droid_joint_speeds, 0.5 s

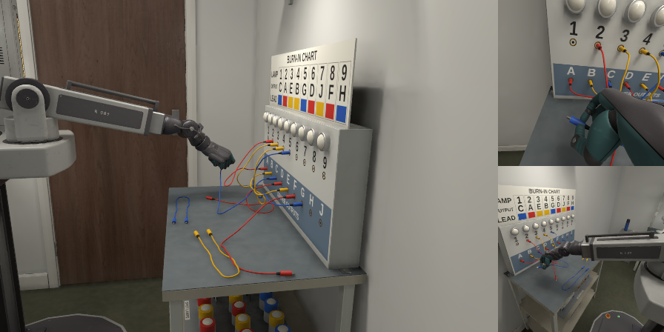R joints -13 76 28 -8 -31 55, 679 169 114, 22 45 -87, 90 -44 0, 0, tips 18 38 104, 19 57 103, 7 32 70, -8 28 64, -17 31 57. Torso joints 700. Base. Camera 398 -1246 469, 26 94 -23, 97 -26 2

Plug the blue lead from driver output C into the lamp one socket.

[-0.28, 0.23, 0.138, -1.05, -0.85, 1.77, 1.00, 0.002, 0.008, -0.006, 0.002, -0.005, -0.004, 0.000, 0.000, 0.000, 0.000, 0.000, 0.000, 0.000, 0.000, 0.000, 0.000, 0.000, 0.000, 0.000]
